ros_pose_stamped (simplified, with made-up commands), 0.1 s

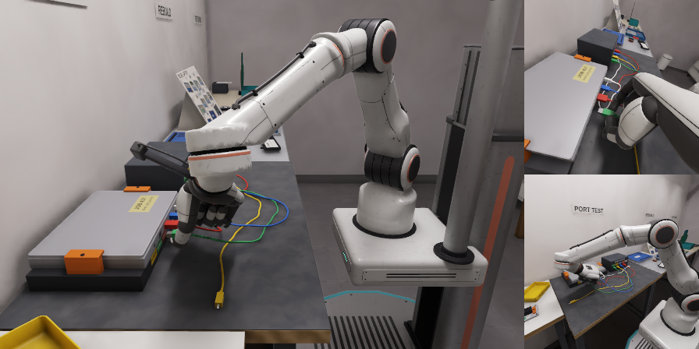R 556 279 37, 35 -7 -93, -13 -99 3, 2, tips 25 50 154, 26 81 157, 9 64 90, -14 61 80, -31 59 72. Base. Camera 403 935 417, 0 -94 -35, -100 0 0
pose: {position: {x: 0.5558, y: 0.2786, z: 0.0369}, orientation: {x: 0.981, y: -0.060, z: 0.182, w: 0.025}}
gripper: {position: 0.0017}
thumb: {thumb_x: 0.0247, thumb_y: 0.0495, thumb_z: 0.1542}
index: {index_x: 0.0257, index_y: 0.0810, index_z: 0.1566}
middle: {middle_x: 0.0094, middle_y: 0.0641, middle_z: 0.0896}
ring: {ring_x: -0.0141, ring_y: 0.0613, ring_z: 0.0795}
little: {little_x: -0.0310, little_y: 0.0591, little_z: 0.0720}
base: {forward: 0.0000, left: 0.0000, turn_left: 0.000}

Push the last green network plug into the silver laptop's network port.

pose: {position: {x: 0.5612, y: 0.2777, z: 0.0377}, orientation: {x: 0.983, y: -0.061, z: 0.173, w: 0.022}}
gripper: {position: 0.0000}
thumb: {thumb_x: 0.0257, thumb_y: 0.0603, thumb_z: 0.1496}
index: {index_x: 0.0277, index_y: 0.0701, index_z: 0.1508}
middle: {middle_x: 0.0094, middle_y: 0.0640, middle_z: 0.0886}
ring: {ring_x: -0.0143, ring_y: 0.0617, ring_z: 0.0792}
little: {little_x: -0.0304, little_y: 0.0591, little_z: 0.0721}
